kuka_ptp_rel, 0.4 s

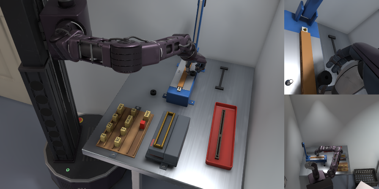R joints 112 43 -120 100 85 -40 31, 558 -115 85, 0 0 -100, 86 52 0, 33, tips 12 16 104, 20 63 105, 5 62 105, -8 33 54, -18 33 48. Torso joints 561. Base. Camera 350 -996 778, 0 73 -68, 100 1 0

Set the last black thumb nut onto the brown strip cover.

PTP_REL {A1 2.60, A2 4.21, A3 1.78, A4 4.30, A5 4.04, A6 -2.48, A7 -5.97}
GRIP(32.9)
